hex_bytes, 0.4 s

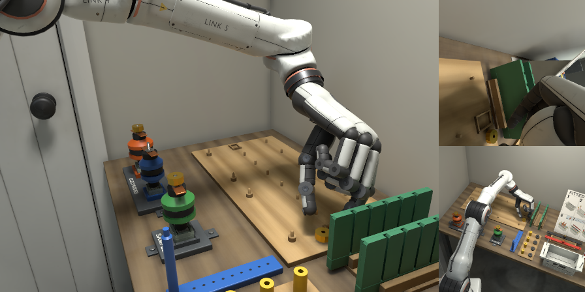R 153 312 481, -30 87 -39, 79 0 -61, 16, tips 21 40 177, 22 93 178, 9 62 105, -14 57 94, -31 56 84. Camera 1228, -2 38 93, 100 5 0

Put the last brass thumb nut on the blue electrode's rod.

89E7F0918800800800E1D800800800800800800800800800800800800800800800
